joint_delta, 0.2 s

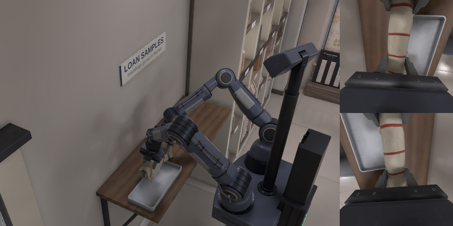R joints -14 57 24 84 -52 51 -34, 526 54 104, 19 10 -98, 98 9 20, 45. L joints 4 36 10 103 -40 37 -52, 514 176 105, 21 -6 -97, -97 -10 -21, 45. Torso joints 522. Base. Camera -262 1200 1373, 44 -67 -60, -83 -56 2

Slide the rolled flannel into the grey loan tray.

R427546487449486498548490 L587466507520506466416490 B500500500
